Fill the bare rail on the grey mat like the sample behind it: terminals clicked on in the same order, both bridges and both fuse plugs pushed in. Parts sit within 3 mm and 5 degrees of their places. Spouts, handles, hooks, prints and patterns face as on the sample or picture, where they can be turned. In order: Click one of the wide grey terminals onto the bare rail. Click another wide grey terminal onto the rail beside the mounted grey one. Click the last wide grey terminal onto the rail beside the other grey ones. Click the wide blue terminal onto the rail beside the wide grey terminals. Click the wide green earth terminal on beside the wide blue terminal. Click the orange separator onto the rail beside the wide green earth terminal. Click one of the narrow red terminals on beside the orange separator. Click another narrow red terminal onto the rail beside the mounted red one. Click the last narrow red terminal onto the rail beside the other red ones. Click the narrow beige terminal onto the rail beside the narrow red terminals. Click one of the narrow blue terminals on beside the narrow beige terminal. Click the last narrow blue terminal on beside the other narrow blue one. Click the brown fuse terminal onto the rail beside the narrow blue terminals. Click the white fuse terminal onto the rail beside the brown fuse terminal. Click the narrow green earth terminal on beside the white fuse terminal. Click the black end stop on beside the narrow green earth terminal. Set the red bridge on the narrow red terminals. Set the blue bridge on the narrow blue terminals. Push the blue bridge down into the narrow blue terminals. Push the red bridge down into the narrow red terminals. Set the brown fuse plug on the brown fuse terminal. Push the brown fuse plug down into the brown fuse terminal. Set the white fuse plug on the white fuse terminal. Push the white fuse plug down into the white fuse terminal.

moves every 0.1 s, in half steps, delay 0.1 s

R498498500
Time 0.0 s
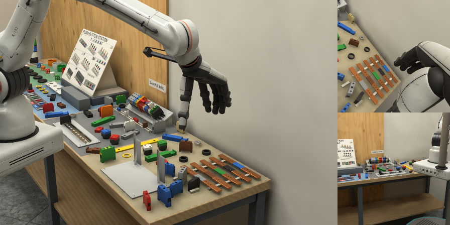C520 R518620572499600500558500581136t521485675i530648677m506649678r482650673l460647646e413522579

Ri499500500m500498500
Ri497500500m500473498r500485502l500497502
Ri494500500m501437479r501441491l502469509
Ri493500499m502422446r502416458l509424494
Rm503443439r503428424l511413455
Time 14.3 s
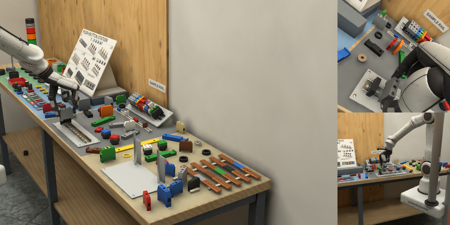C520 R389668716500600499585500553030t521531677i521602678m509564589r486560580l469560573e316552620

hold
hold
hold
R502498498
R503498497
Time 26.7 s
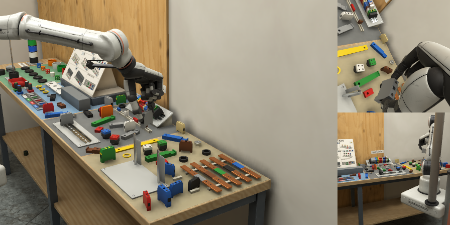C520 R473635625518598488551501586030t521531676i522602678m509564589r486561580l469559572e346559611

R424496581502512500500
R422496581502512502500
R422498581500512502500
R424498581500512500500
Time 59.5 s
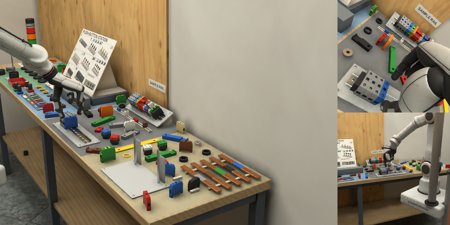C520 R398661703500600500586500552037t520526677i521606678m509563591r486561580l469559573e311552613

R554472414m500498511r500497510l501497508
R557488409m500500509r500499506l501499505
R561496406498498500500r500500505l501500503
R560500404m500501504r500500503l500500502
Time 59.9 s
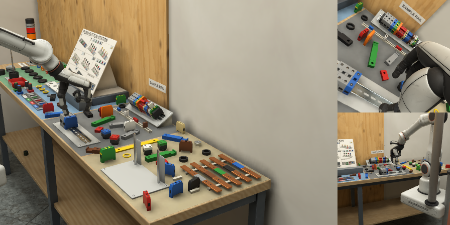C520 R408657687499600501585500552044t521521677i521612678m509561603r486558589l469556580e306552611

R559500407498498498500r500500503l500500502
R557500407l500500502
R557500407r500499502l501500502
R558502405498498498500r500499502l501500502
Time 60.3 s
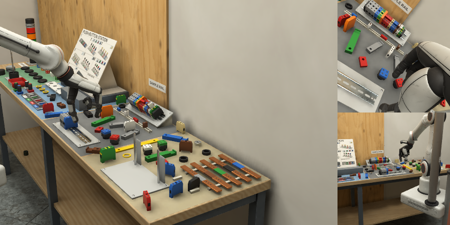C520 R422657665499600501584500554045t521521677i521612678m509562605r486558592l469556583e308552613

R557502407
R557502407l500499501
R554506412
R552510414498498498500
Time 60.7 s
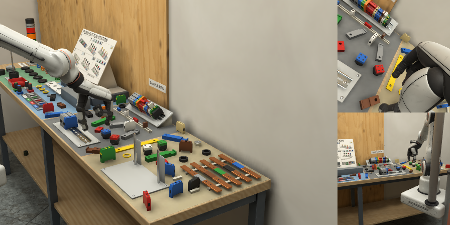C520 R433657647499600501584500555045t521521677i521612678m509562605r486557594l470556584e317552614

R542518431
R531526448
R518528471
R506526488
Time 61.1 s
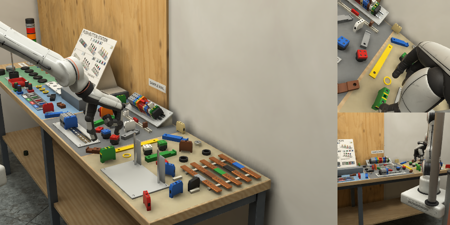C520 R441662634499600501583500556045t521521677i521612678m509562605r486557594l469555585e326553613

R498516498
R498504500498500498500
hold
hold
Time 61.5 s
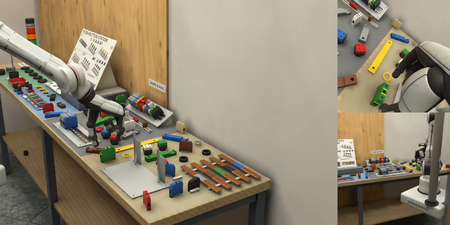C520 R442665633500600500583500556045t521521677i521612678m509562605r486557594l469555585e326553613

hold
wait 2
R497500503
hold
hold
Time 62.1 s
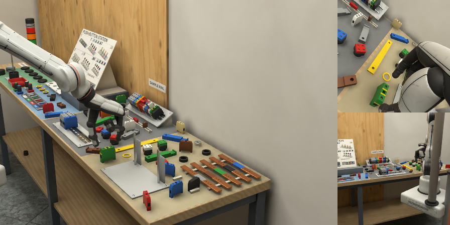C520 R441665633500600500583500556045t521521677i521612678m509562605r486557594l469555585e326553613

hold
R498508500
R498520498
R498528498500498500500
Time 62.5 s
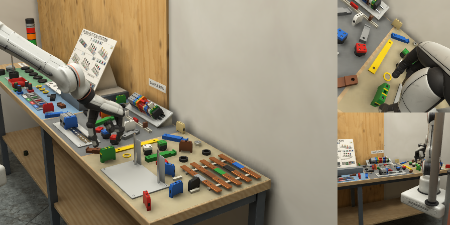C520 R441667633500600500583500556045t521521677i521612678m509562605r486557594l469555585e327553613

R498532500
R498534500
R498534500
R500526500
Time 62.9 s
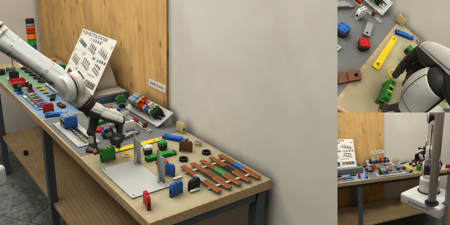C520 R441674633500600500583500556045t521521677i521612678m509562605r486557594l469555585e331554613

R498518500
R498508498
hold
hold
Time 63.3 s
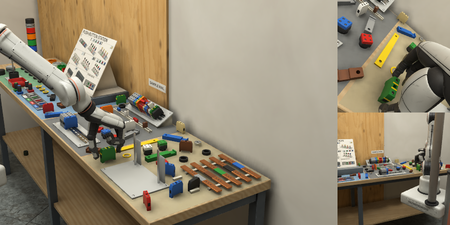C520 R441677633500600500583500556045t521521677i521612678m509562605r486557594l469555585e333554613

hold
Rt500506500i500495500
hold
Ri500495500
Rt500504500i500494500
Rt500504500i500494500
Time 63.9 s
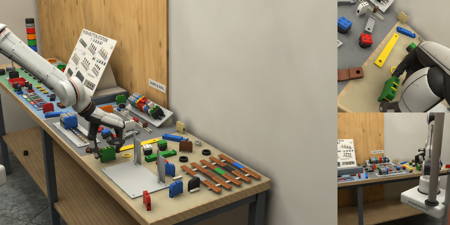C520 R441677633500600500583500556037t521526677i521607678m509562605r486557594l469555585e332554613

Rt500504500i500494500
Rt500500499i500499500
Rt501510498i501490498m500500498r500500498l501501499
Rt501520496i502480495m500499495r500500496l501501496
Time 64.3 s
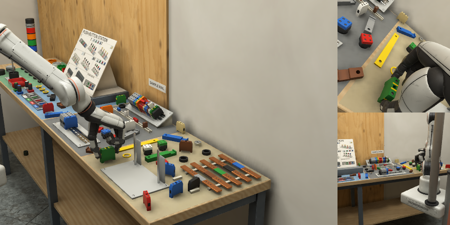C520 R441677633500600500583500556032t521529676i521602678m509562605r486557594l470555584e332554613

Rt502528494i503472493r500500496
R500490500m500500495r500500496l501501496
R500472500t502528494m500500495r500500496l501501496
R497448505r500500496
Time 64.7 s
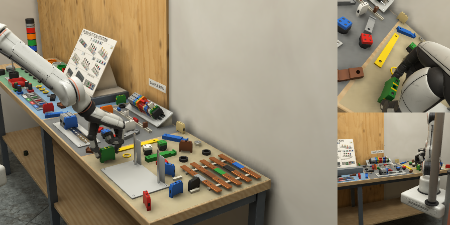C520 R441675633500600500583500556030t521530676i521601678m509562599r486557589l470557580e331554613

R494424510m500500496r500501496l500501497
R483412526m500500496r500501496l500501497
R468416550500500500500
R455434572i504473493m500500496r499501496l500501497
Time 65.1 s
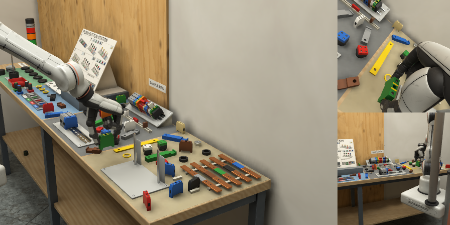C520 R439660637500600500583500556030t521530676i521601678m509562594r487558584l470558576e319552614

R446458586
R441482591500502502500m500501497r499501497l500501498
R442494595
R440498596500502500500m500502498r500502499
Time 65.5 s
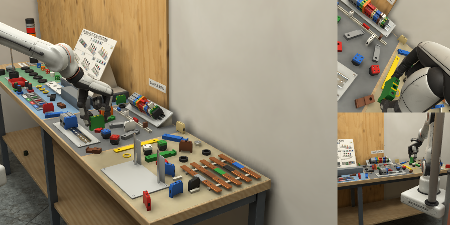C520 R427652655500600499583500555030t521530676i521601678m509562590r486558580l469559573e308552613

R438498596
R440498596
R440500596502502502500r499502499l500500499
R438504596
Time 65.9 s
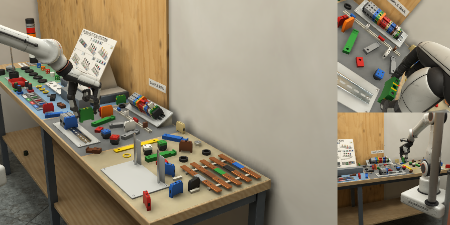C520 R415652676501600498584500554031t521530676i521601678m509564589r486560580l469559573e304552610

R440510596
R442526589
R448544579502502502500
R459558563
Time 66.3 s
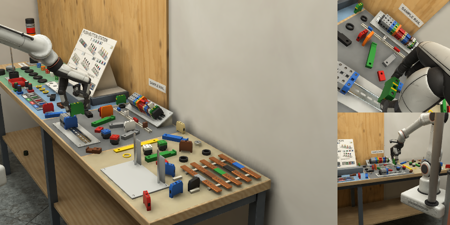C520 R403656696502600498585500553031t521530676i521601678m509564589r485561579l469559572e309552611

R472564541
R484558520
R494542508
R498524502502500502500
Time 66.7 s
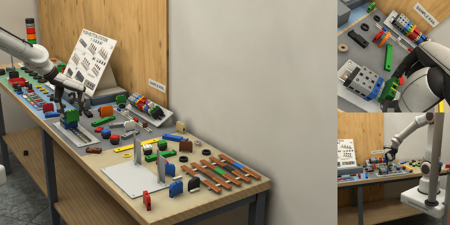C520 R398668704501600498585500553031t521530676i521601678m509564589r485561579l469559572e314552617

R500510500
hold
hold
hold
